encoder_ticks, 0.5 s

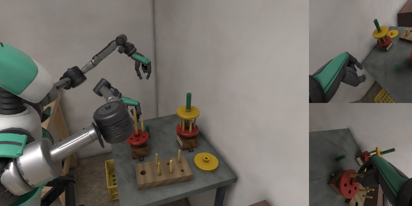R joints 115 -1 -95 93 -120 99 -101, 493 101 170, 8 -33 -94, 99 11 5, 2, tips 15 35 125, 16 59 125, 6 44 69, -10 40 64, -21 39 57. L joints 96 51 -49 82 80 -88 -2, 618 284 305, 0 0 -100, -89 46 0, 9, tips 15 -29 124, 16 -64 126, 7 -43 74, -10 -40 66, -21 -39 60. Torso joints 172. Base. Camera 296 -659 687, 32 81 -48, 92 -39 -4
3352,2042,965,3105,688,3169,895,2,15,35,125,16,59,125,6,44,69,-10,40,64,-21,39,57,3136,2633,1496,2979,2962,1050,2027,9,15,-29,124,16,-64,126,7,-43,74,-10,-40,66,-21,-39,60,172,0,0,2048

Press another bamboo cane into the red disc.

3396,2048,1006,3068,721,3178,831,9,15,29,125,15,64,125,6,44,73,-10,40,65,-21,39,60,3136,2633,1496,2978,2962,1050,2027,9,15,-29,125,15,-64,126,7,-43,74,-10,-40,66,-21,-39,60,172,0,0,2048
